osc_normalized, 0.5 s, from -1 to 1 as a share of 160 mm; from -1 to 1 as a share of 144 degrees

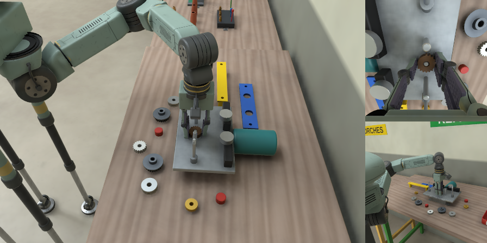R 696 -85 78, 0 0 -100, -100 0 0, 35. Base. Camera 708 -646 670, -6 70 -71, 100 7 -1

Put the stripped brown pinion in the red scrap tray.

[0.000, -0.006, 0.171, 0.000, 0.000, 0.000, 0.47, 0.000, 0.000, 0.000]
